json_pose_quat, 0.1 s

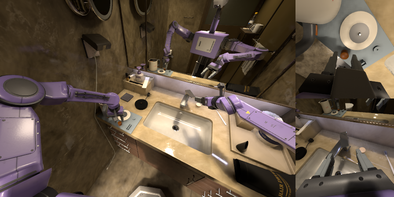R 649 -287 1029, 80 19 -57, 23 -97 0, 65. L 519 268 873, 0 0 -100, 25 -97 0, 42. Base. Head 7 43. Camera 132 10 1473, 73 9 -68, 12 -99 0
{"right": {"position": [0.649, -0.287, 1.029], "rotation": [0.055, -0.881, -0.105, -0.458], "gripper": 0.065}, "left": {"position": [0.519, 0.268, 0.873], "rotation": [0.001, 0.992, 0.126, 0.000], "gripper": 0.042}, "base": [0.000, 0.000, 0.000], "head": [0.123, 0.749]}

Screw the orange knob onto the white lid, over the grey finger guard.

{"right": {"position": [0.649, -0.287, 1.028]}, "left": {"position": [0.514, 0.265, 0.852]}, "head": [0.120, 0.749]}
